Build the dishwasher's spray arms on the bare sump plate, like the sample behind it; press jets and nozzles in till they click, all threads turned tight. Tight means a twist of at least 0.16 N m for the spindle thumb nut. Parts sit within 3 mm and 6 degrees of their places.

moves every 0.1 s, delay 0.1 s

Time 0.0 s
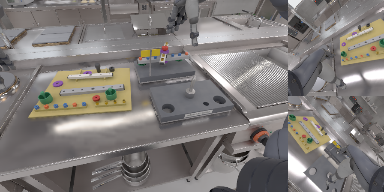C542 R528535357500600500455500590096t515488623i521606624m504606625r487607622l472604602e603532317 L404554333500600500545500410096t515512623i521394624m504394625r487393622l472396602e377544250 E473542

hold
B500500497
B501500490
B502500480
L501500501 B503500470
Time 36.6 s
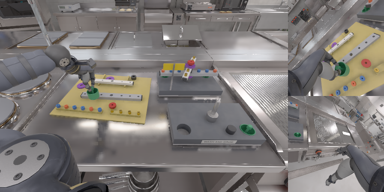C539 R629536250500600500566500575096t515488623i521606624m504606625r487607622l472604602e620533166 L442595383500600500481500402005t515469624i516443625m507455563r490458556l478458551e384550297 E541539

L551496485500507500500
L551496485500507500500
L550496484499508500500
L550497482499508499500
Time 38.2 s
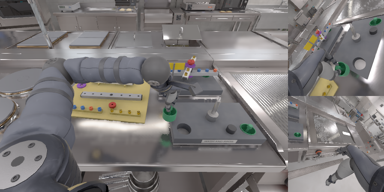C539 R629535250500600500566500575096t515488623i521606624m504606625r487607622l472604602e620533166 L529591344500600500441500419005t515469624i516443625m507455563r490457556l478458551e434556347 E541539

L530509478
L518512485
L508508493500501499500
hold
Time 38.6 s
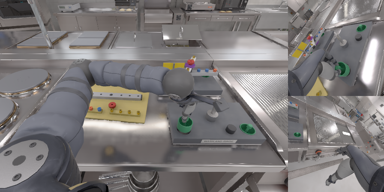C539 R629535250500600500566500575096t515488623i521606624m504606625r487607622l472604602e620533166 L540595336499600499438499422005t515469624i516443625m507455563r490457556l478458551e451558351 E541539

hold
hold
L500501501
L500502502501500500500
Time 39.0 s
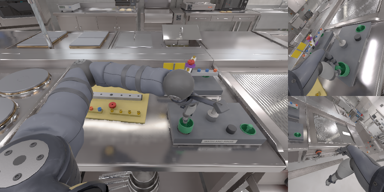C539 R629535250500600500566500575096t515488623i521606624m504606625r487607622l472604602e620533166 L540595336500600499437500422005t515469624i516443625m507455563r490457556l478458551e452559351 E541539

L499505501
L499507500
L499510500t503488496m500500499
L500513500
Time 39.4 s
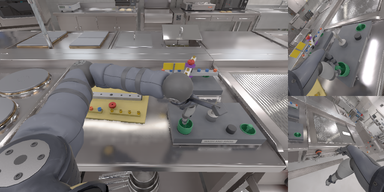C539 R630535250500600500566500575096t515488623i521606624m504606625r487607622l472604602e620533166 L540598337500600500437500422005t515469624i516443625m507455563r490457556l478458551e451560351 E541539

L500515500
L500514500
L500511500
L500508499t501489497e499499500
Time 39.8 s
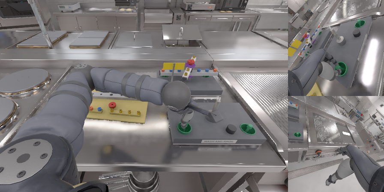C539 R630535250500600500566500575096t515488623i521606624m504606625r487607622l472604602e620533166 L540604337500600500437500422005t516469624i516443626m507455562r490457556l478458551e451563351 E541539

L500504499e500497500
Le500499500
hold
hold
Lt500492498i501508498
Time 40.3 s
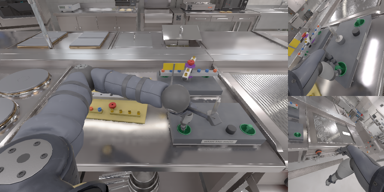C539 R630536250500600500566500575096t515488623i521606624m504606625r487607622l472604602e620533166 L540606336500600500437500422005t516469624i516443626m507455562r490457556l478458551e451563351 E541539

L500499500t500497499i500503499
L500498500500500501500t500501500i500499500
L500497500t500502500i500498500
L500489501t501503500i500497500
L497482503t500504500i499496500
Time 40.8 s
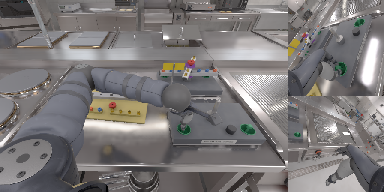C539 R629536250500600500566500575096t515488623i521606624m504606625r487607622l472604602e620533166 L540605336499600500437500422008t516471624i516441626m507455562r490457556l478458551e451562351 E541539

L487483515500497500500t499508500i499489499m500501505r500502504l500500503
L475487528500495500500t499505500m500501504l500501503
L467492534500494500500i500493500m500501507r500502507l501502506
L463496534500493500500m500500504r500500504l500501503
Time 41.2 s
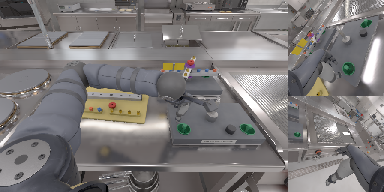C539 R629536250500600500566500575096t515488623i521606624m504606625r487607622l472604602e620533166 L535598343499600500440500420018t516477624i515432625m507456566r490459559l478459553e443559350 E541539

L460499531500492500500m500500506r500500504l500500503
L459500528500492500500m500500502l500500502
L457501525500492500500m500500502r500500502
L455501523500492500500m499500502r500500502
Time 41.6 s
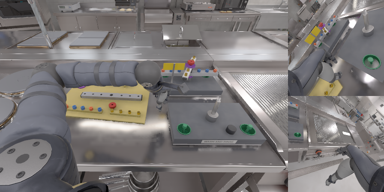C539 R629536250500600500566500575096t515488623i521606624m504606625r487607622l472604602e620533166 L517597357500600500450500413020t516478624i515429626m507457572r490459564l478460558e425558343 E541539

L454503520500492500500l500500501
L453503518500492500500r500501501
L452503515500492500500
L452504511500492500500l501501501
